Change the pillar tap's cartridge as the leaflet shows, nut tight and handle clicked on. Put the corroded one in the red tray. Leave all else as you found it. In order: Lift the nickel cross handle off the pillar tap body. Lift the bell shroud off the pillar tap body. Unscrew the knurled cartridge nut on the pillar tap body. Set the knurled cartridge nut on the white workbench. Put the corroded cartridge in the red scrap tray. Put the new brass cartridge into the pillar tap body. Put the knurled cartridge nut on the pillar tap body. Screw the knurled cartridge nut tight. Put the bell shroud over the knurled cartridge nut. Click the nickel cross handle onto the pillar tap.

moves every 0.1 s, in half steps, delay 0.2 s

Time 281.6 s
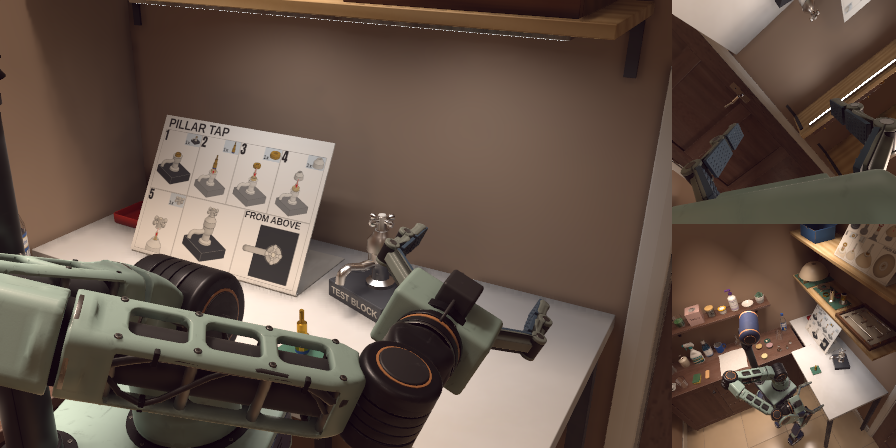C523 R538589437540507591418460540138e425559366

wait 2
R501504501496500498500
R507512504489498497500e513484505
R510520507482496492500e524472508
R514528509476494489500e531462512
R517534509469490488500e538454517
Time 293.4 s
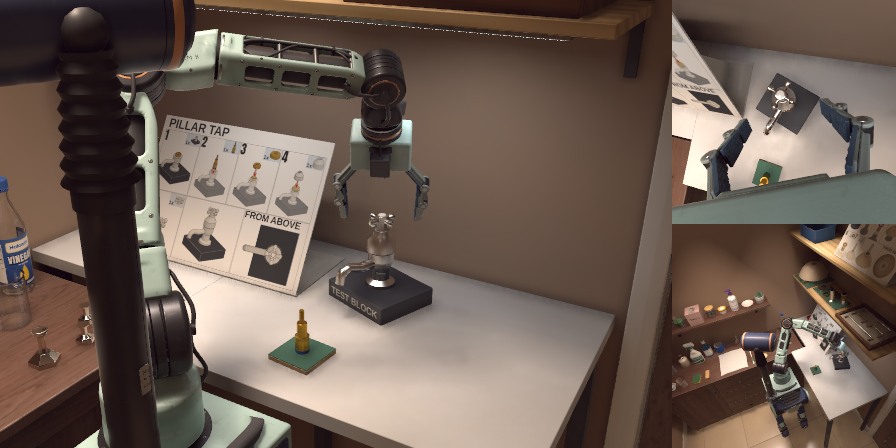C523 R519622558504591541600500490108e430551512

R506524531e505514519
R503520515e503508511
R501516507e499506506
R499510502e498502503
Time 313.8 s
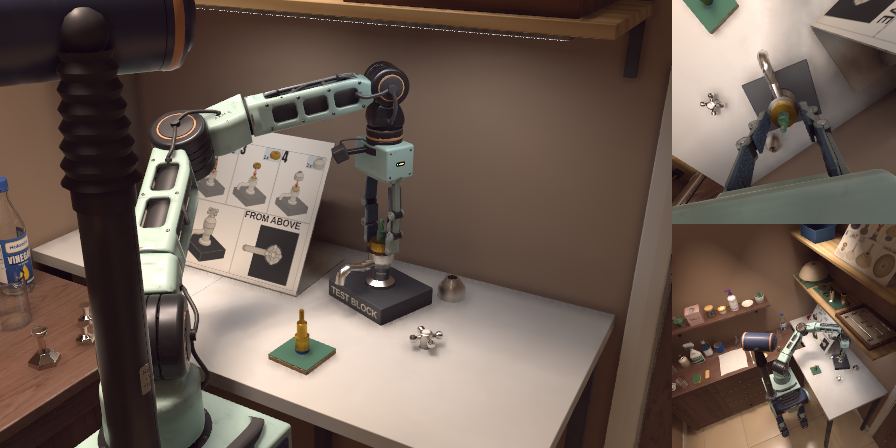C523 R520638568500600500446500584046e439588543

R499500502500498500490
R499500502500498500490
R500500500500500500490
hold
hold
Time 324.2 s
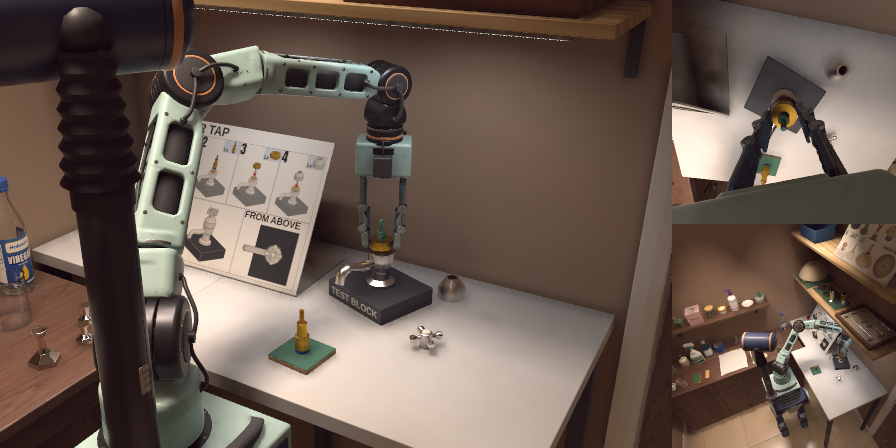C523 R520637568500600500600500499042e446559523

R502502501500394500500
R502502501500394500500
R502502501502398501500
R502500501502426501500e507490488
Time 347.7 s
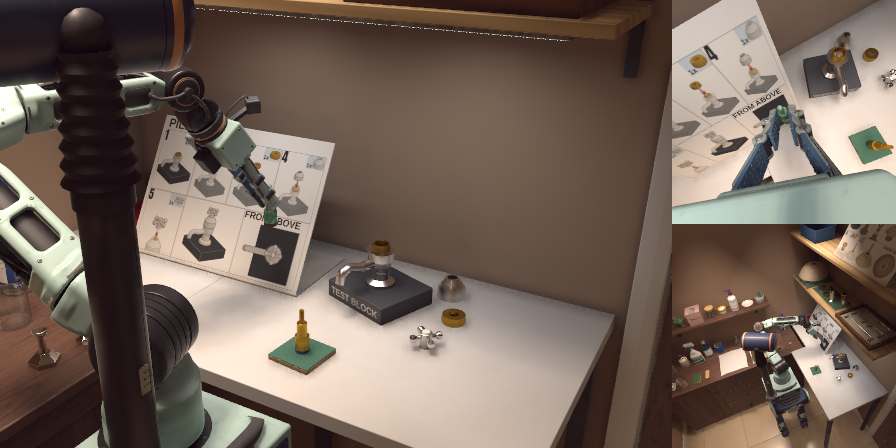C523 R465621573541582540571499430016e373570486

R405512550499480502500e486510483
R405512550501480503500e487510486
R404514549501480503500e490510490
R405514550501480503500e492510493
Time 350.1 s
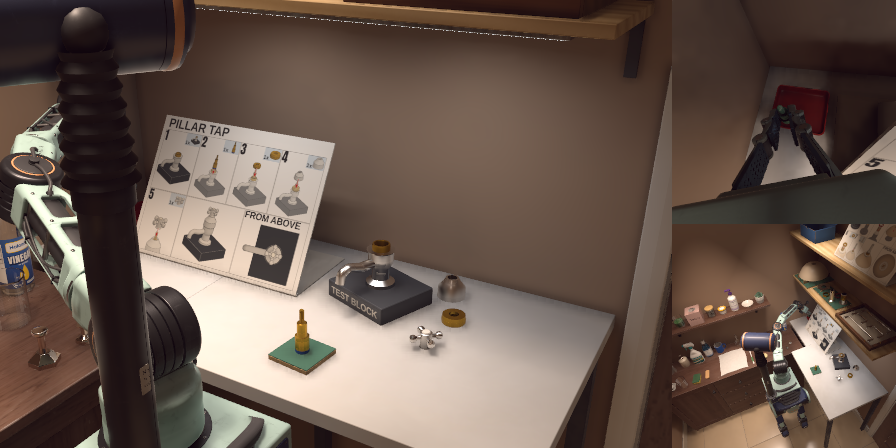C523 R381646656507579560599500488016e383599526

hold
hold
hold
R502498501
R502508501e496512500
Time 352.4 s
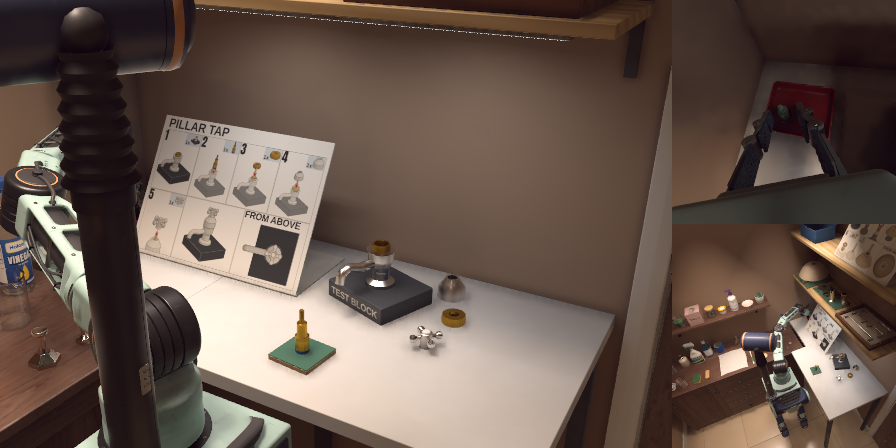C523 R382656658507579561599500489040e383605528

R484464447
R476454427e446460429
R472454415499506502500e446462420
R469458407493514508500e457464421
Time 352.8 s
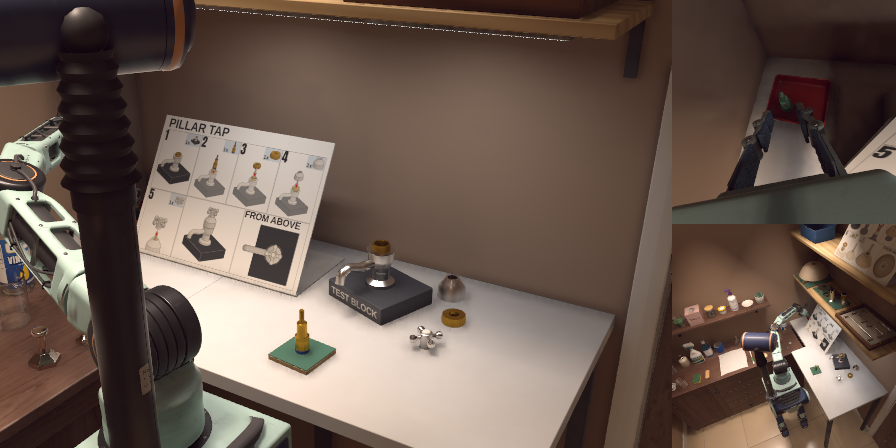C523 R380651649506579561599500489040e377600521

R478462400490522513500e465466428
R491466397489528515500e470468426
R513472399487532516500e479470435
R539480402484534516500e489470446
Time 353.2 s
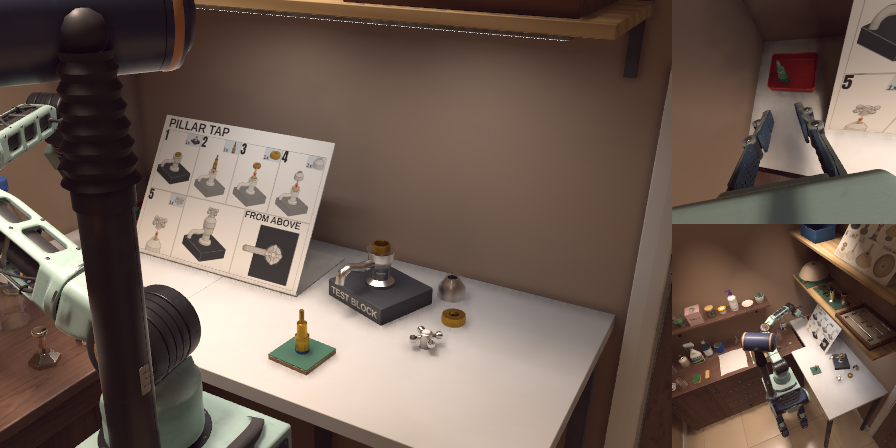C523 R375642628507582557597507477040e367592503

R556484408486538517500
R568488412484540516500
R575488416485542515500e503476474
R581490421485546515500e503484483
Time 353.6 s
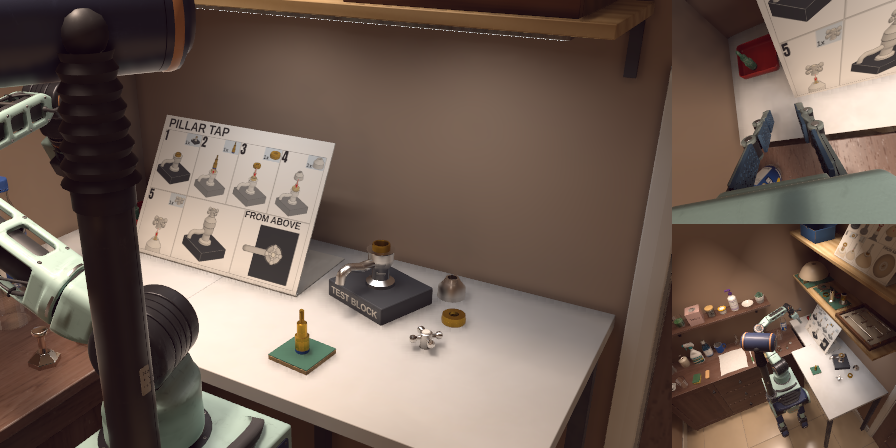C523 R384637607510588547586516452040e364584489

R581492424485548515500e506486494
R587494427484548512500e507488499
R587494427485550510500e506492506
R587496427484552507500e506496510
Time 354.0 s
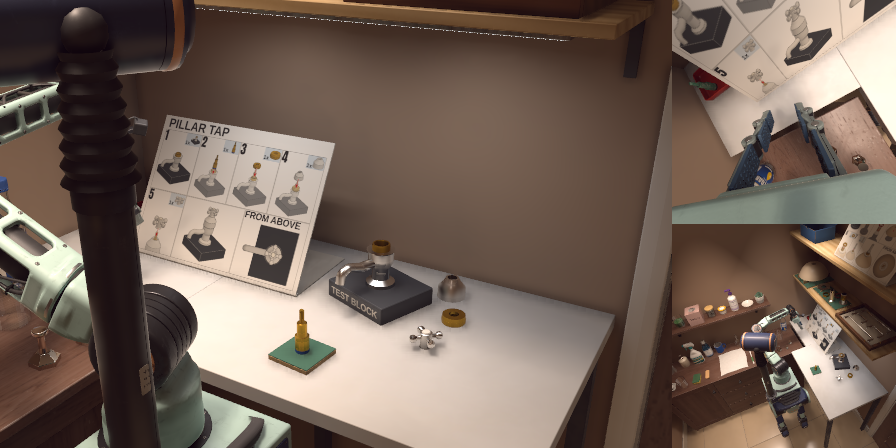C523 R401635590513593534564519425040e365580484

R587496427485552506500e507498516
R587498427485552506500e507500520
R586498429486550504500e505504524
R587500427488552500500e506508526
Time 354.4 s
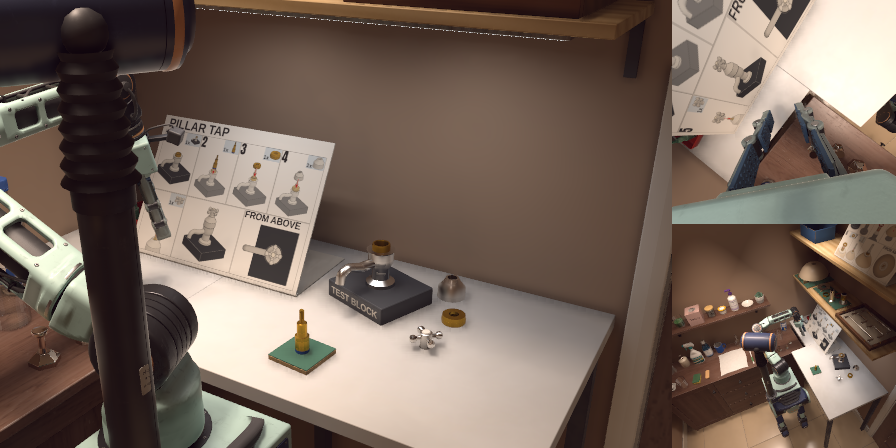C523 R420634575517597519530513406040e366578485

R587500427488552498500e506510531
R587500427489550496500e508510534
R587502427489548496500e511510538
R586504424490546494500e512514544
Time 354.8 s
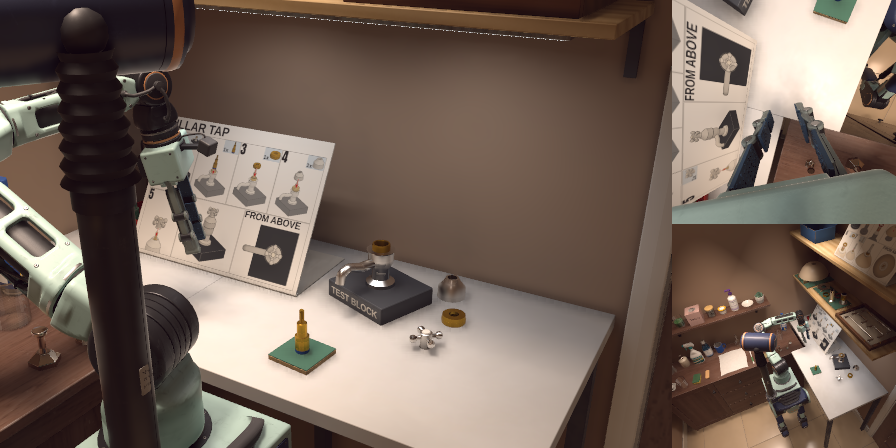C523 R439634559520598504493505400040e368579490

R585506426491544492500e513516546
R586508429491542491500e518516546
R586510429491538491500e523514549
R584512428493534492500e526512551
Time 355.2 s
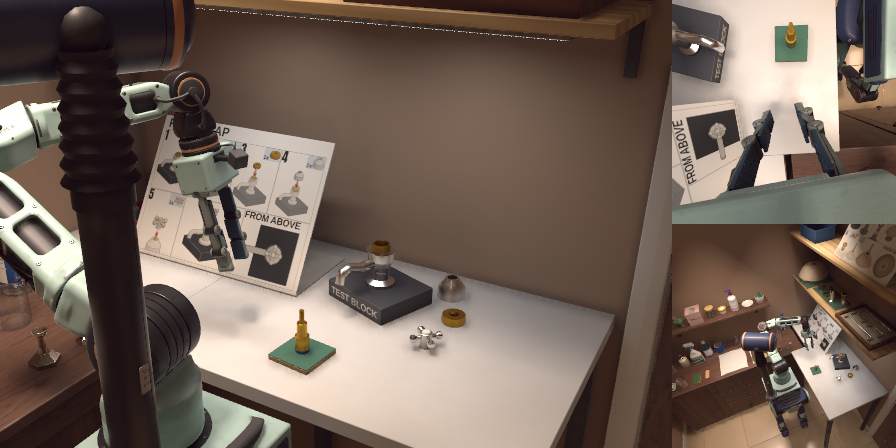C523 R458636543523597490460500409040e370581499

R578514434494530490500
R574518438494526490500
R561518449497516494500
R545514461
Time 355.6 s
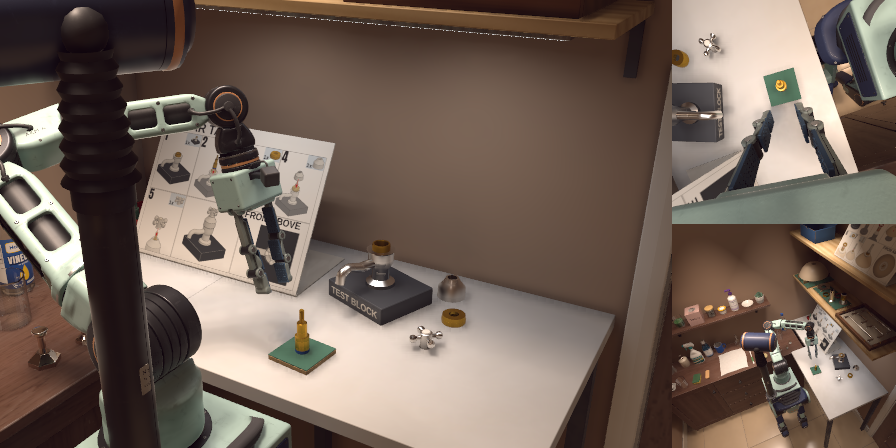C523 R475639528525595480438499421040e376582509

R526508478499502497500
R511502492
R503500499
hold
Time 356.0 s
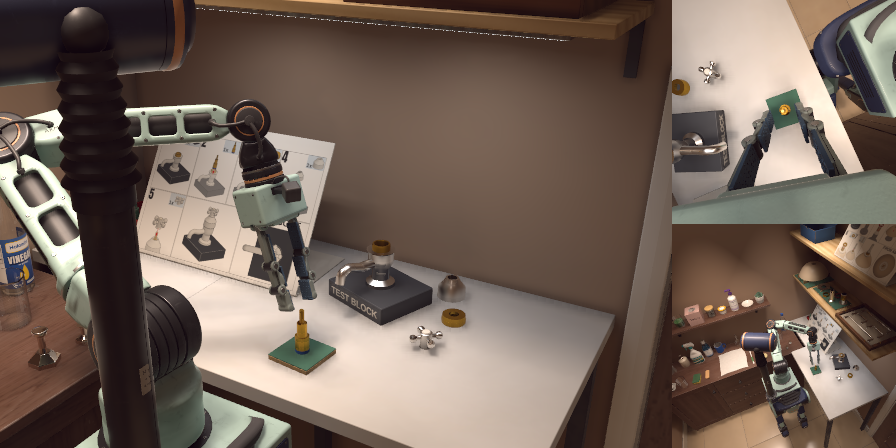C523 R484641521525594478434500425040e381581514

hold
R503522499
R506542497
R506550497e501518514
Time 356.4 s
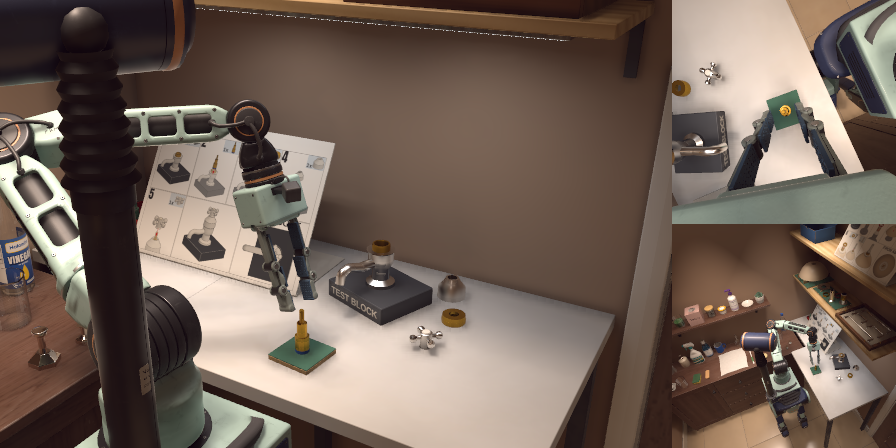C523 R484642521526594478434500425040e381581514

R504546500
R502536501
R501522498
R500510500
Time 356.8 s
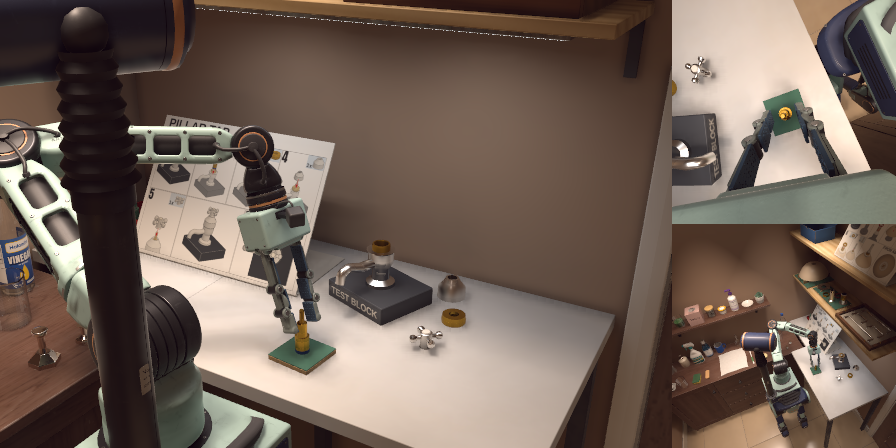C523 R485652520526594477434500425040e382584517

hold
hold
R498500499500500500460
hold
hold
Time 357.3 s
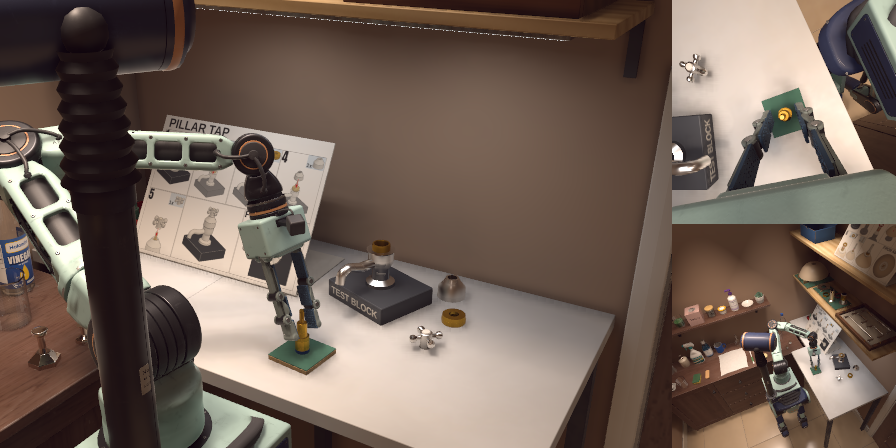C523 R485654520526594478434500425040e382585517

hold
hold
hold
hold
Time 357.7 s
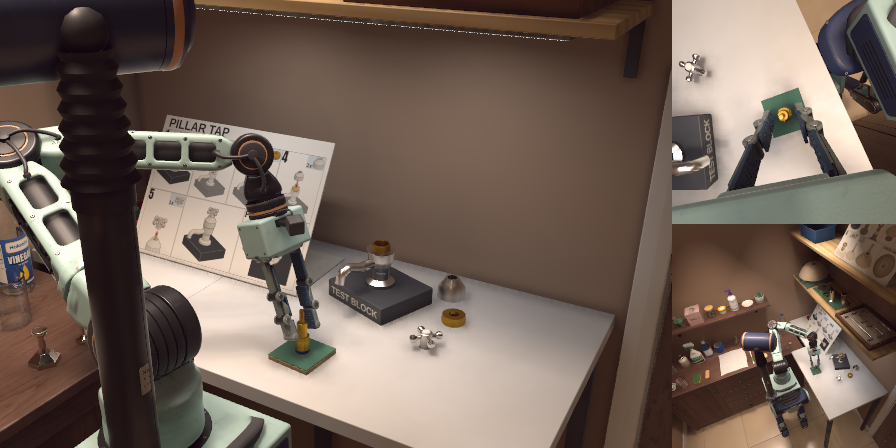C523 R485654520526594477434500425033e381585517

hold
hold
hold
R500476500
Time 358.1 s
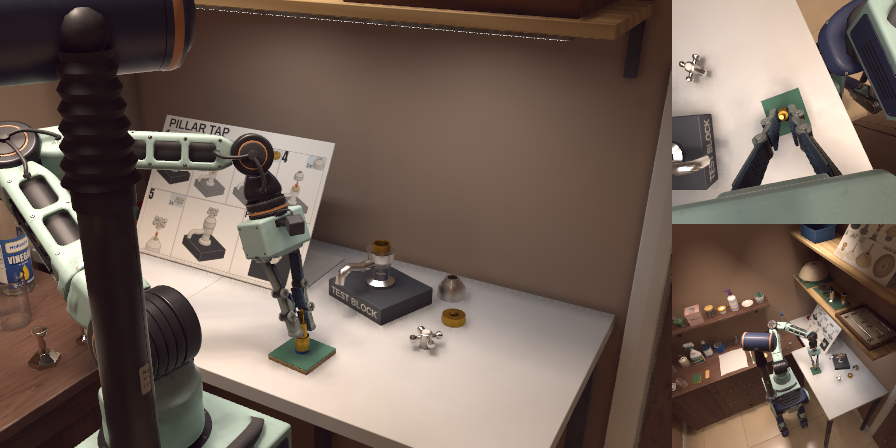C523 R485654520526594477434500425016e381585517

R502452501500498500500
R507432508502492501500
R514422519501484503500e516464488
R529426539499476502500
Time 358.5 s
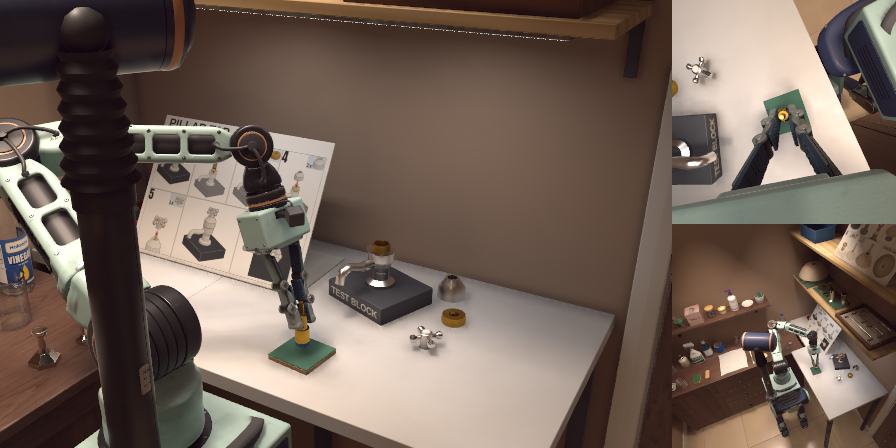C523 R485649520526594478435500424016e382583516

R545436559499470502500
R552452570500468500500
R559464579503466499500
R559474583503464499500e559470517
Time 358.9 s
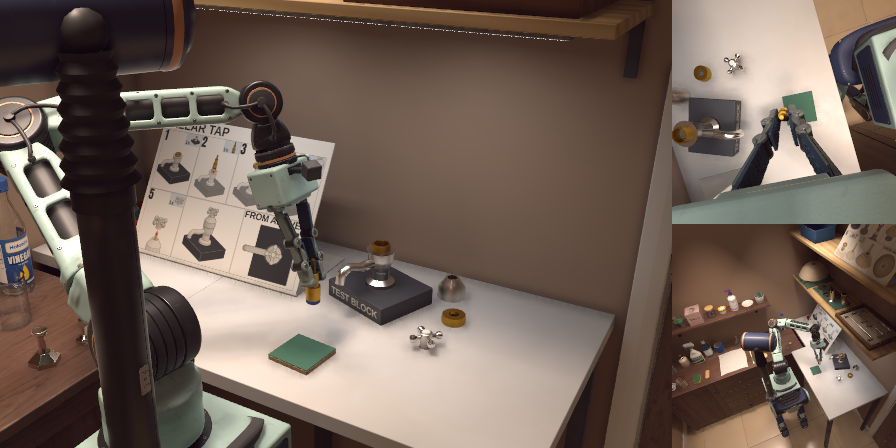C523 R491634528527595482448499415016e388574515

R561480584503462499500e560478520
R561486587502464497500
R562490585502466497500
R556494577502472497500
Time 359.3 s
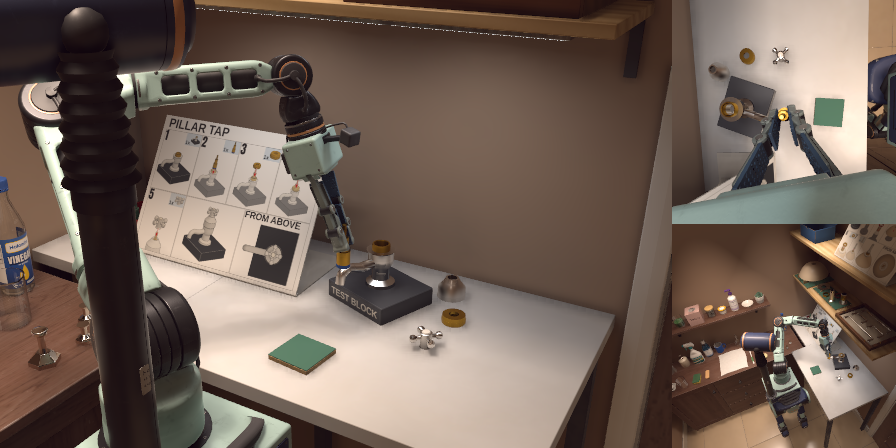C523 R503627546531595490472499404016e402567519

R547494568502478497500
R535496552501484498500e538506519
R525498537503488499500e526506515
R513500518
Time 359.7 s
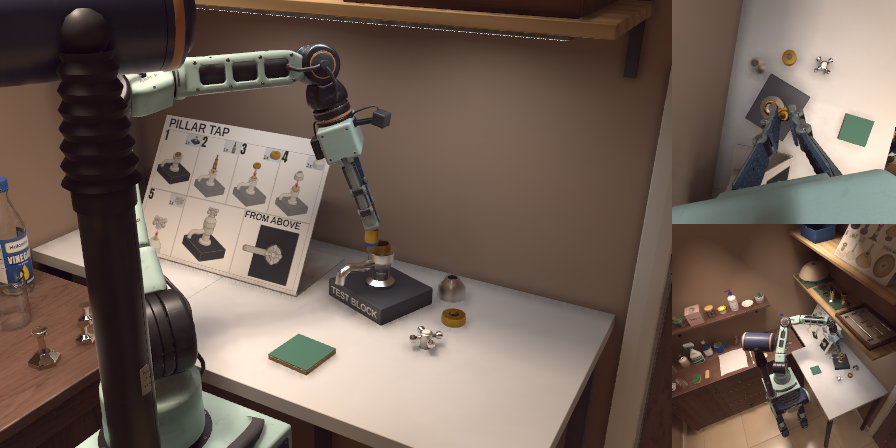C523 R515625563534594497493499400016e415566524

R503500506
hold
hold
R500514500
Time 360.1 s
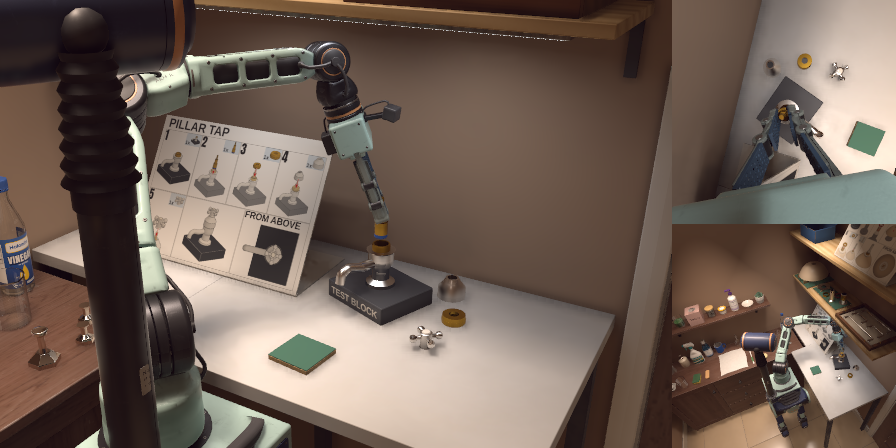C523 R519625568534594500498500400016e419566526

R501526498
R501524498
R498518499
R497510501500500500500
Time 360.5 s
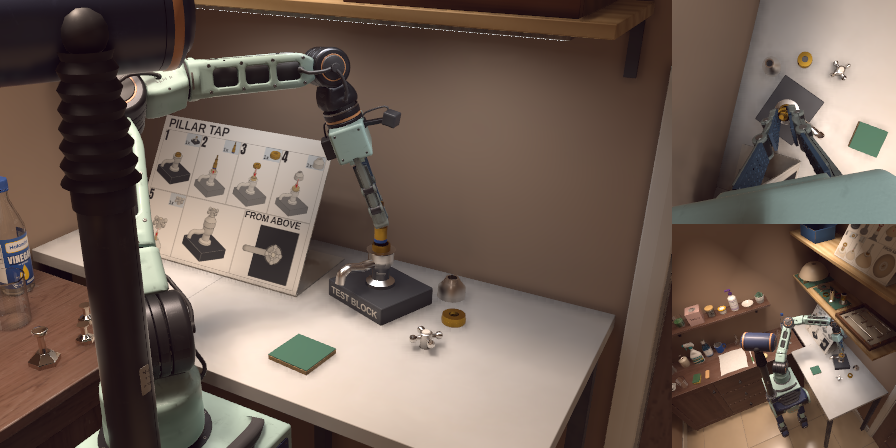C523 R519628568534594500498500400016e419567527

hold
hold
R497514501
R497528501
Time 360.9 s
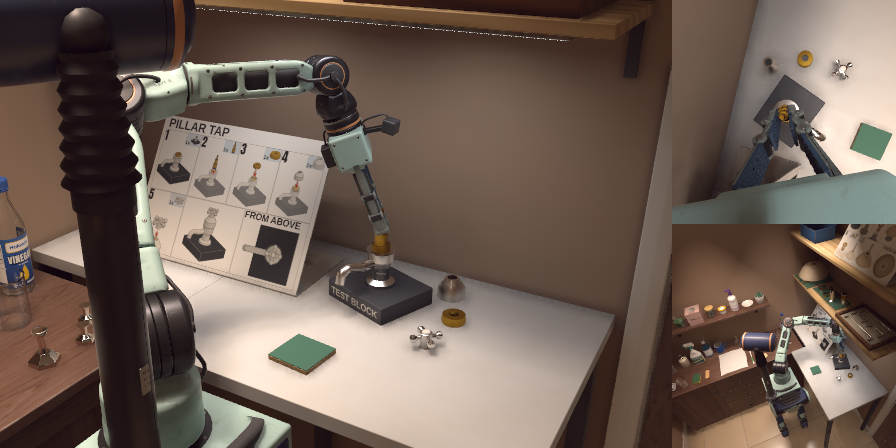C523 R519630568535594499498500400016e418568527

R497528501
R497518501
R497510501
hold
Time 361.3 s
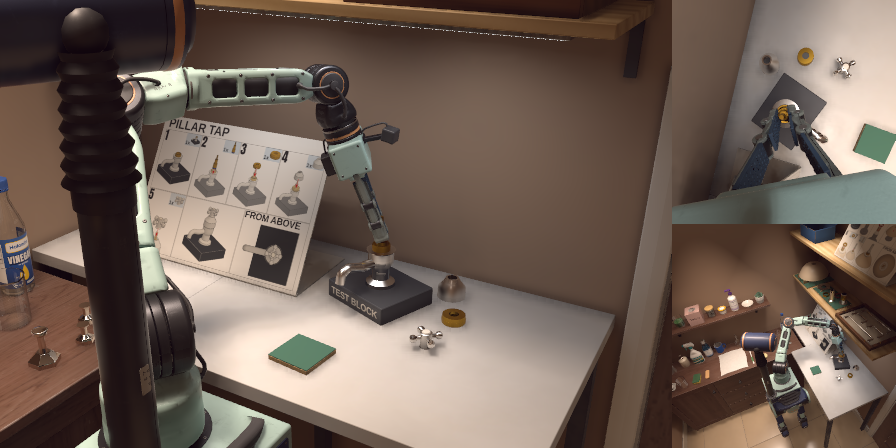C523 R519635568535594499498500400016e417569528

hold
R497504501499500502524
hold
R500502500
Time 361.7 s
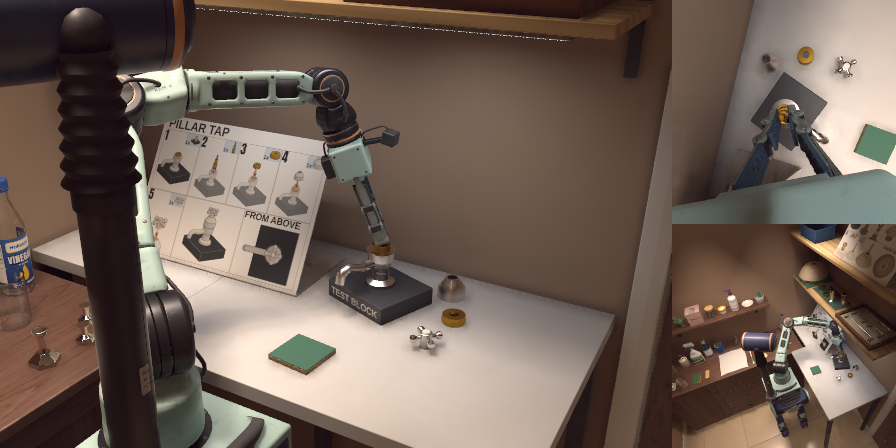C523 R519635568535594499498500400016e417569528

hold
hold
hold
R500488500
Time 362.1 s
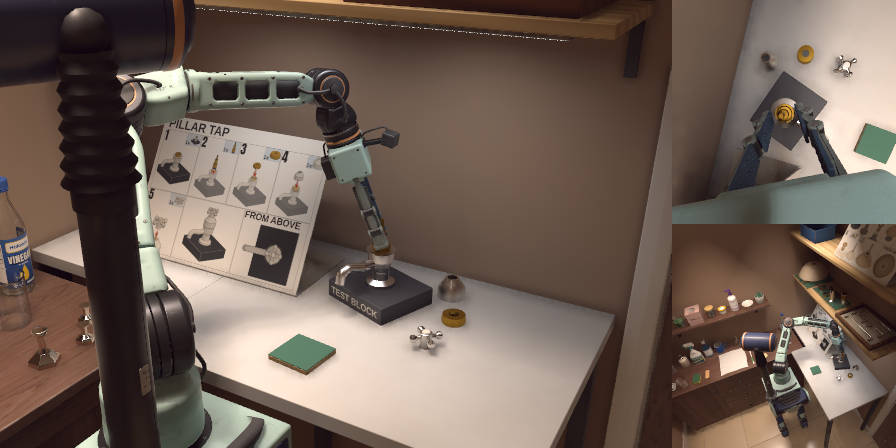C523 R519636568534594499498500400040e417569528

R500466500
R500448500500500500519
R503438499e507488492
R515454490
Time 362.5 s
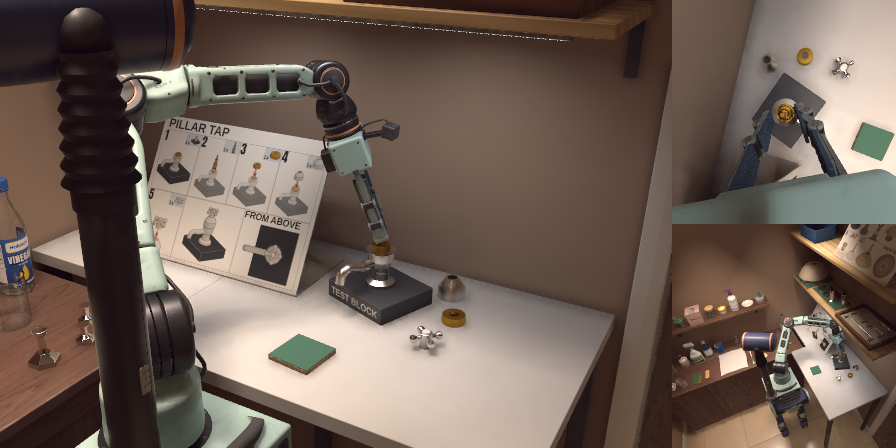C523 R519631568534594499498500400040e418568527

R536488477
R558518466
R569538458
R573550456500496504500e556502511
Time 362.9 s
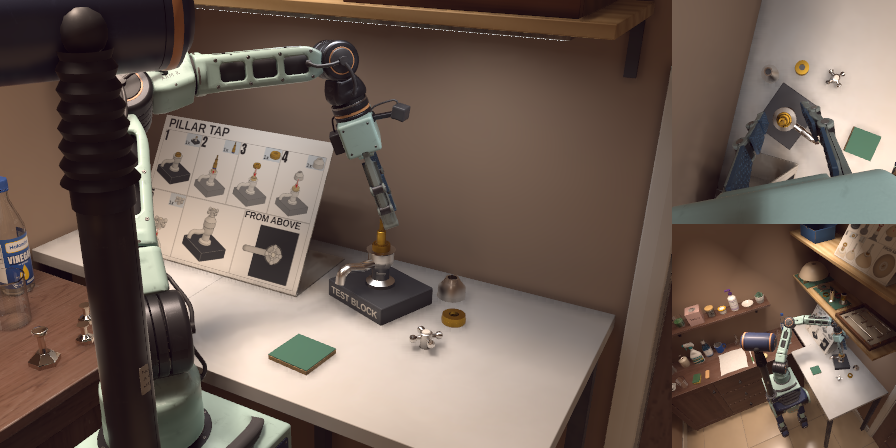C523 R524624565534594499498500400059e421565526

R571560455499490513500e577502511
R565568458497484521500
R560572462498480529500
R554574466497478530500
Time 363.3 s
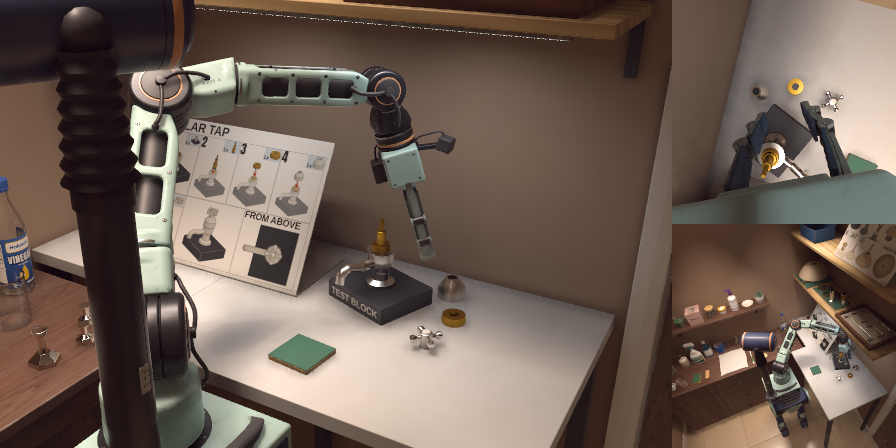C523 R540636555527596499503499400059e435565528

R542572473498478529500
R526562482502484522500
R516548488502490513500
R508530493501494507500
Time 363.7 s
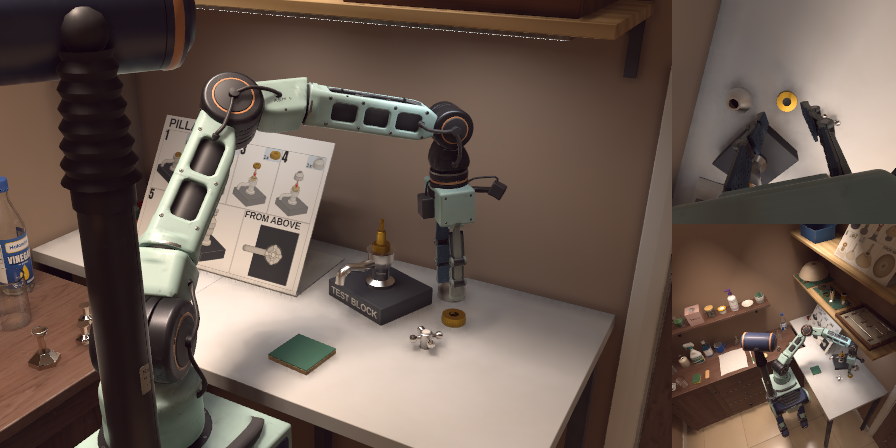C523 R550652549505600499519498402059e460570529

R503512499
hold
hold
hold
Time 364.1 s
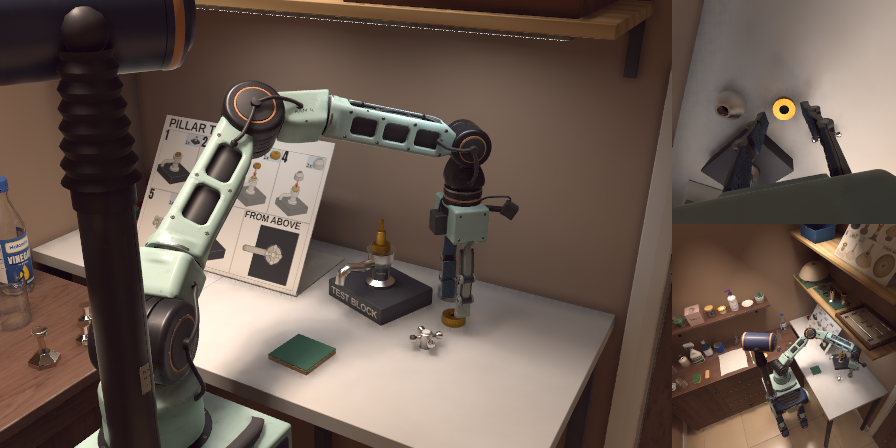C523 R552658548500600500523500403059e468573529

R500518500e500512509
R500536500
R502538501
R501524498
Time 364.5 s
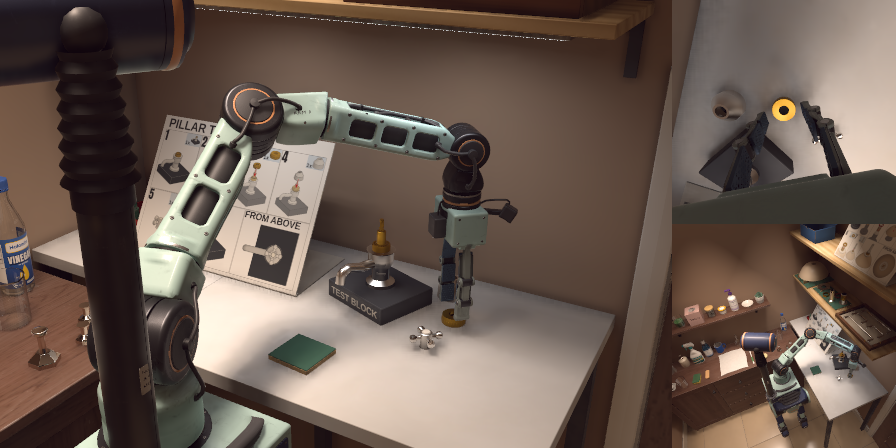C523 R552661547500600500523500403059e468574529

R500514500
R500504500
hold
R500498500500500500460
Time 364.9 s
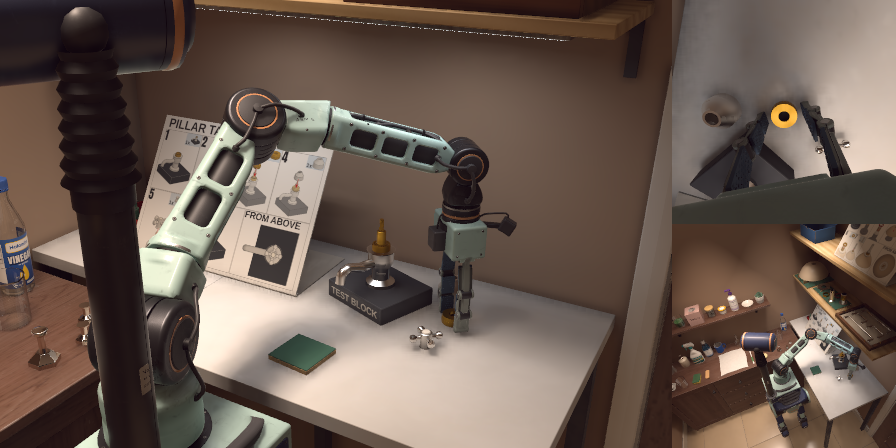C523 R552665548500600500523500403059e468576531

R500500500500500500460
R500500500500500500460
R500500500500500500460
R500500500500500500460
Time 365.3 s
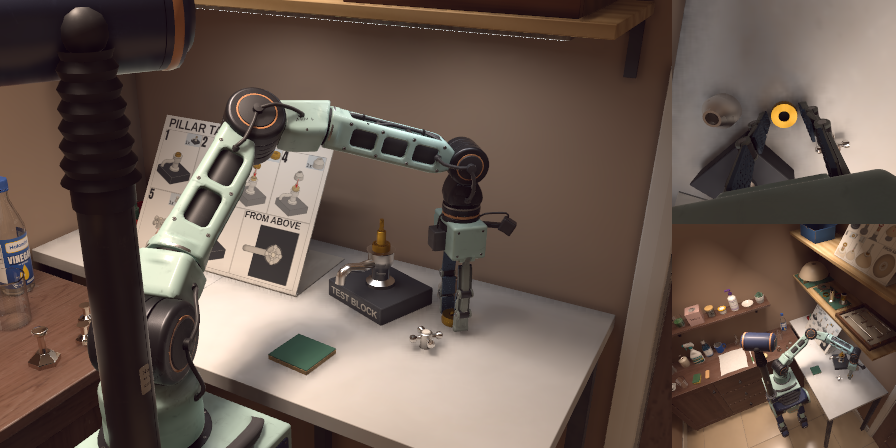C523 R552665548500600500523500403048e468576531

R500500500500500500490
R500500500500500500490
R500500500500500500490
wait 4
R500476500503500499500
R497448501509500500500
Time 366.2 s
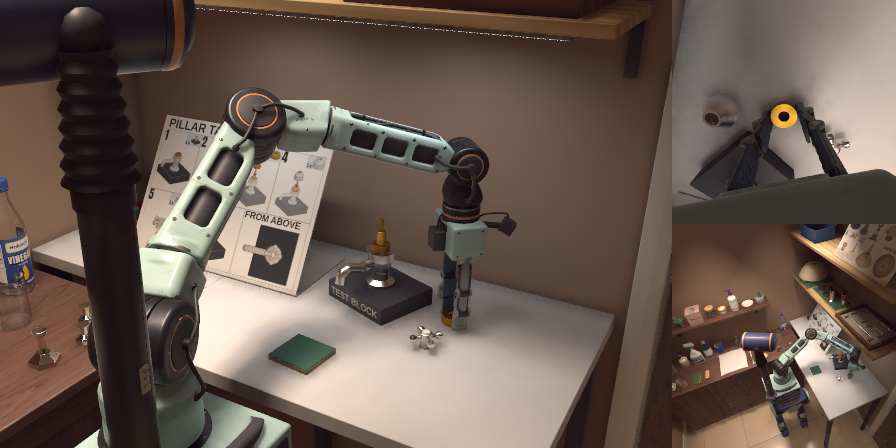C523 R552665548500600500523500403042e468576531

R493420501521500500500
R488404500531500499500e478432449
R475394500537500500500e469422437
R462396502541500500500e460418425
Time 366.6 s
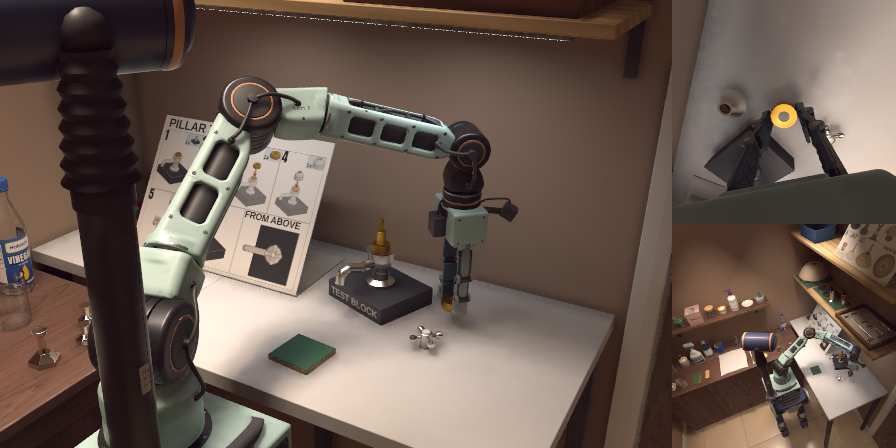C523 R551655548500600508523508403042e467569526

R445408504534500501500
R432420510524500502500
R420436529513500501500
R418454544
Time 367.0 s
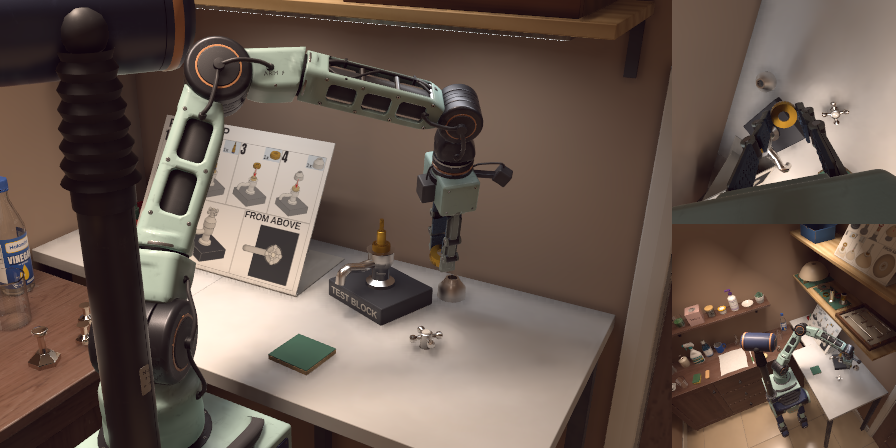C523 R543633548501593535523534409042e457552510

R430476559
R449494567e469506515
R465502558
R476504544
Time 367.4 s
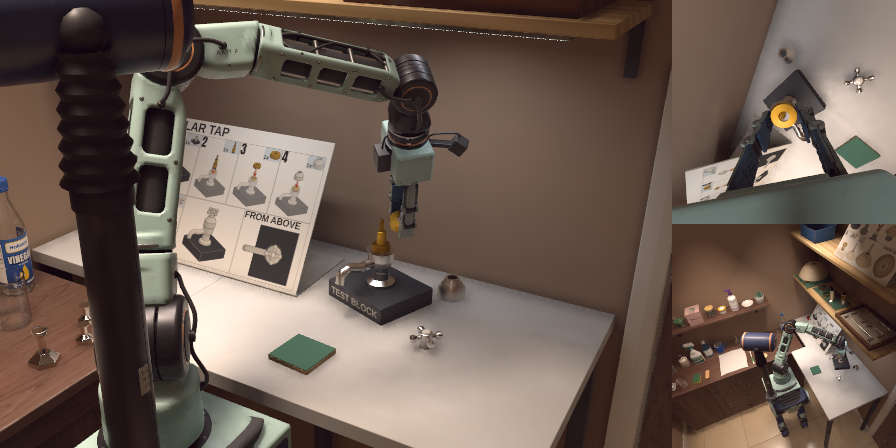C523 R526622557501591541523540411042e444544500

R488502521
hold
hold
hold
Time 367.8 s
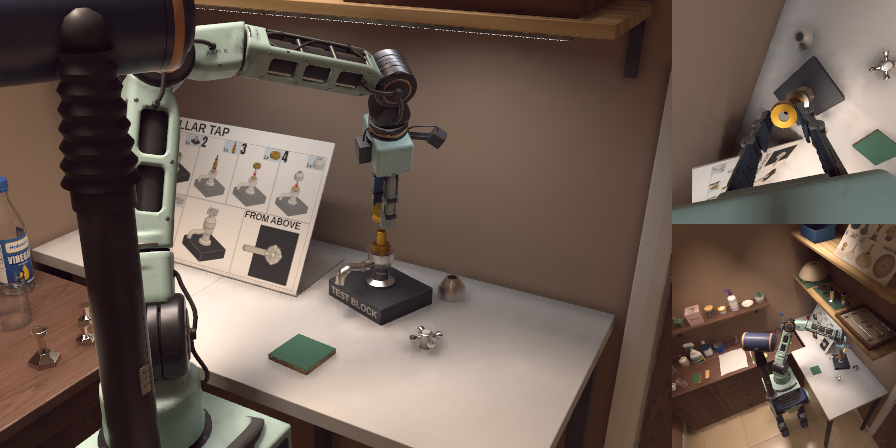C523 R521623566501591540523539411042e440545504

R499506502488500500500
R498514503476500502500
R499522506467500502500
R501522507463500500500
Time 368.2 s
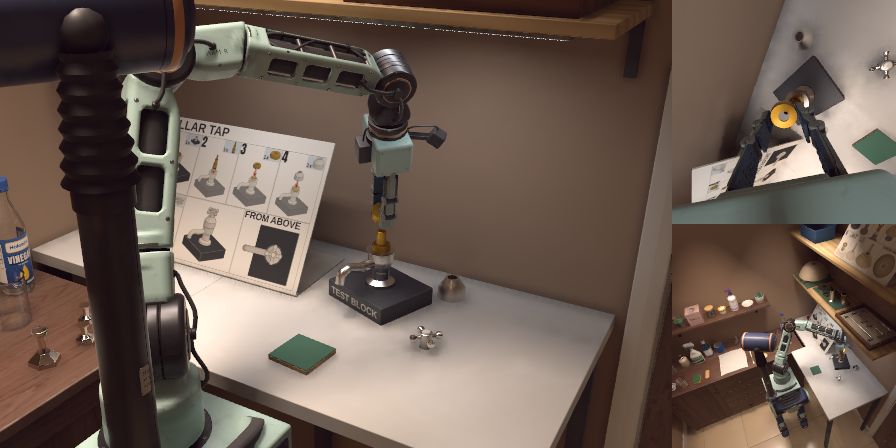C523 R521624566501592538523537410042e440546505

R499522506466500499500
R500524504469500501500
R501524503478500502500
R501524503486500501500
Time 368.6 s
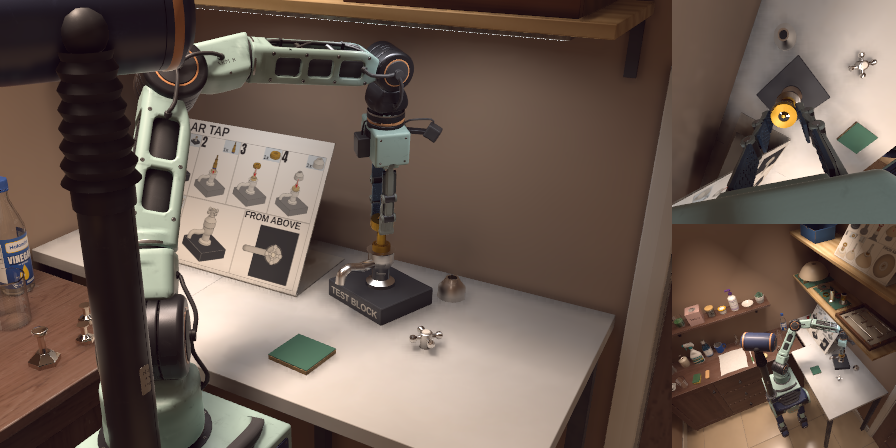C523 R520628568500599512522512403042e442556519

R499518502
R500512500
R500506500
hold
